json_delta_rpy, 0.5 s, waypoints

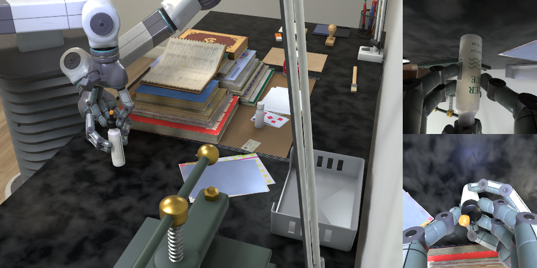R 601 74 154, 5 -1 -100, -75 -66 -3, 16, tips 0 -17 145, 12 17 146, -12 15 146. L 598 74 90, 86 11 -50, -12 99 0, 21, tips 0 19 145, 12 -20 146, -12 -20 146. Camera 1536 -128 724, -76 35 -55, 41 91 0

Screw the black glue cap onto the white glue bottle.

{"right": {"position": {"x": 0.1, "y": 0.4, "z": -6.5}, "rotation": {"roll": -0.5, "pitch": -0.1, "yaw": 12.7}, "grip": 0.01, "thumb": {"thumb_x": 0.0, "thumb_y": 19.3, "thumb_z": -8.2}, "index": {"index_x": 0.0, "index_y": -18.7, "index_z": -7.8}, "middle": {"middle_x": 0.0, "middle_y": -14.9, "middle_z": -6.0}}, "left": {"position": {"x": -0.2, "y": 0.0, "z": -0.4}, "grip": 0.05, "thumb": {"thumb_x": 0.0, "thumb_y": -28.0, "thumb_z": -14.0}, "index": {"index_x": 0.0, "index_y": 24.0, "index_z": -10.0}, "middle": {"middle_x": 0.0, "middle_y": 22.8, "middle_z": -9.6}}}
